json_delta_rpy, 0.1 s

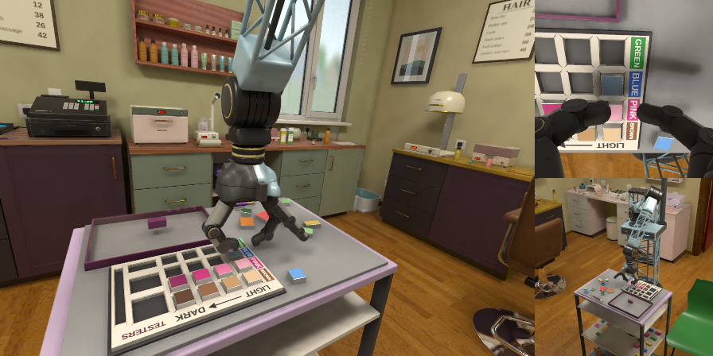R 666 226 51, -1 -2 -100, -17 -99 2, 27, tips 0 -26 158, 30 124 157, 0 24 161, -30 123 159. Base. Camera 301 490 329, 73 -62 -28, -62 -78 8

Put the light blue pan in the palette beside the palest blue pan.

{"arm": {"position": {"x": -15.5, "y": -9.4, "z": 1.2}, "rotation": {"roll": 0.1, "pitch": -0.1, "yaw": -1.2}}}
